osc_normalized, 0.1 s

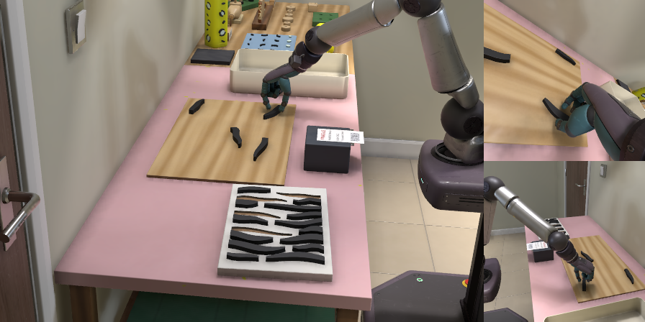R 557 -175 35, 0 1 -100, 96 -29 0, 13, tips 15 27 125, 15 67 126, 6 44 74, -10 41 66, -22 39 59. Base. Camera 428 1778 774, 10 -90 -42, -99 -12 2

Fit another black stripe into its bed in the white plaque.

[-0.001, -0.005, -0.010, 0.000, 0.000, 0.000, 0.86, 0.001, 0.037, 0.000, 0.002, -0.040, 0.001, 0.000, 0.000, 0.000, 0.000, 0.000, 0.000, 0.000, 0.000, 0.000, 0.000, 0.000, 0.000]
